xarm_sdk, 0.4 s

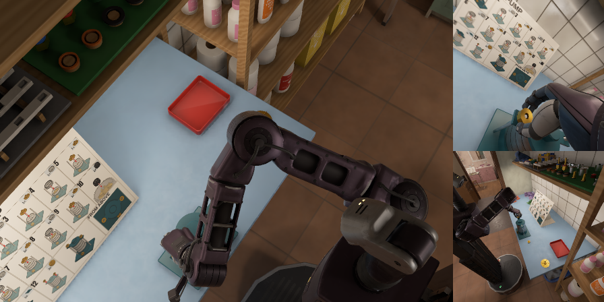R 392 134 173, 0 0 -100, 97 -24 1, 24, tips 13 21 105, 20 57 105, 5 57 106, -9 33 55, -18 33 50. Base. Camera 160 277 1305, 24 -33 -91, -81 -59 1
arm.set_servo_cartesian([391.8, 133.9, 173.0, 179.7, 0.2, 76.0])
arm.set_gripper_position(250)
arm.move_thumb(12.8, 20.6, 104.5)
arm.move_index(20.3, 56.6, 105.3)
arm.move_middle(5.1, 57.2, 105.6)
arm.move_ring(-8.5, 33.4, 55.1)
arm.move_little(-18.2, 32.9, 50.3)
base.move(0.0, 0.0, 0.0)

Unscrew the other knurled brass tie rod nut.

arm.set_servo_cartesian([391.6, 134.4, 172.7, 180.1, 0.2, 94.5])
arm.set_gripper_position(75)
arm.move_thumb(12.8, 28.9, 102.7)
arm.move_index(19.8, 53.6, 104.9)
arm.move_middle(5.1, 53.4, 104.5)
arm.move_ring(-8.5, 33.9, 52.7)
arm.move_little(-17.2, 32.9, 48.3)
